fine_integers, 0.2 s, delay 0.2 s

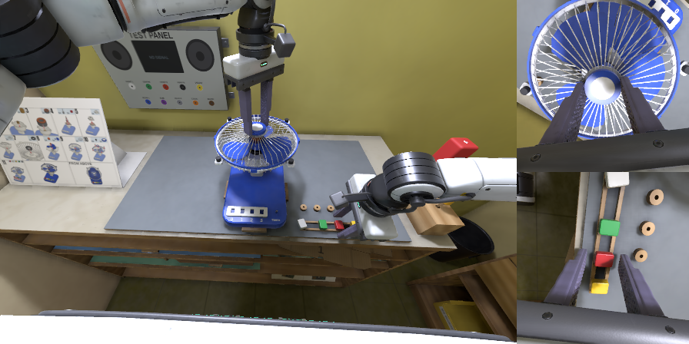R 355 -215 38, 16 0 -99, 99 0 16, 45. L 544 25 223, 1 0 -100, -71 71 -1, 49. Camera 145 3 490, 65 3 -76, 4 -100 0
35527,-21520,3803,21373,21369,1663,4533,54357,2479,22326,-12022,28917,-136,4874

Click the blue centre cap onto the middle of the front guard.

35642,-21535,3711,21393,21381,1635,4533,54370,2518,19712,-12010,28997,-33,3866
